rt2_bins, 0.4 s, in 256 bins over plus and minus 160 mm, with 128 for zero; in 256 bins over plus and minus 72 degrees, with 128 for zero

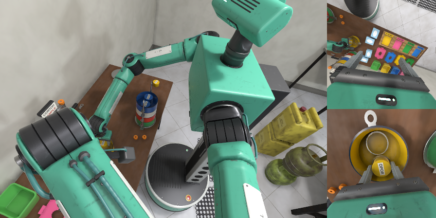R 565 61 800, 0 0 -100, 100 -2 0, 54. L 427 404 1313, 1 1 -100, 0 100 1, 110. Base. Camera 303 505 1747, -7 -62 -78, -99 -6 13

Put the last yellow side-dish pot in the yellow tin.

0 127 126 164 128 128 128 108 128 128 128 128 128 128 0 128 128 128
